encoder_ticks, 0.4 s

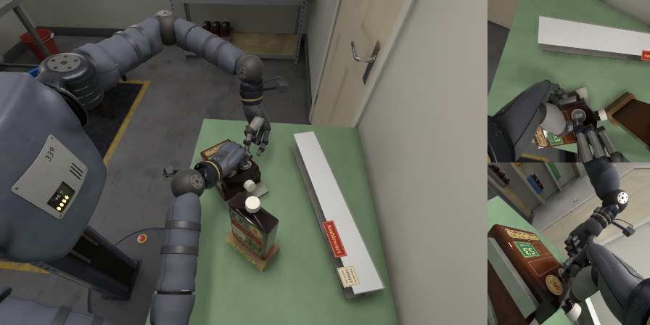R joints 57 9 -82 108 15 -50 29, 449 204 122, 45 31 -84, 23 87 44, 0, tips 21 44 81, 18 41 121, 6 44 75, -10 40 66, -22 39 60. L joints 80 69 -85 106 -80 70 -91, 478 244 137, -28 -76 -59, -52 -40 75, 30, tips 15 -22 124, 13 -90 124, 7 -44 74, -10 -40 65, -22 -39 58. Torso joints 689. Camera 508 -240 726, -7 59 -80, 100 8 -3
2700,2155,1119,3275,2218,1483,2373,0,21,44,81,18,41,121,6,44,75,-10,40,66,-22,39,60,2956,2833,1083,3252,1137,2842,1010,30,15,-22,124,13,-90,124,7,-44,74,-10,-40,65,-22,-39,58,689

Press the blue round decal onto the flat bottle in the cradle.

2710,2149,1109,3237,2224,1515,2373,0,21,44,81,17,48,125,6,43,75,-10,40,67,-22,38,61,3006,2760,1058,3194,1130,2851,1166,19,15,-23,124,15,-70,125,7,-44,74,-10,-40,66,-21,-39,60,690
